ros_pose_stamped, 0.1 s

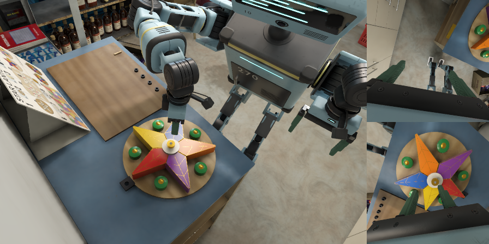R 528 -107 150, 0 0 -100, 84 54 0, 50. L 377 251 238, 0 0 -100, 0 -100 0, 110. Base. Camera 934 151 784, -53 -30 -79, -59 80 9
right_pose: {position: {x: 0.5280, y: -0.1067, z: 0.1504}, orientation: {x: -0.481, y: -0.877, z: -0.002, w: 0.000}}
right_gripper: {position: 0.0502}
left_pose: {position: {x: 0.3767, y: 0.2515, z: 0.2377}, orientation: {x: 1.000, y: 0.000, z: 0.000, w: 0.000}}
left_gripper: {position: 0.1100}
base: {forward: 0.0000, left: 0.0000, turn_left: 0.000}

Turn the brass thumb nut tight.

right_pose: {position: {x: 0.4925, y: -0.1179, z: 0.1824}, orientation: {x: -0.481, y: -0.877, z: -0.001, w: 0.001}}
left_pose: {position: {x: 0.3765, y: 0.2514, z: 0.2380}, orientation: {x: 1.000, y: 0.000, z: 0.000, w: 0.000}}
base: {forward: -0.0001, left: -0.0002, turn_left: 0.000}
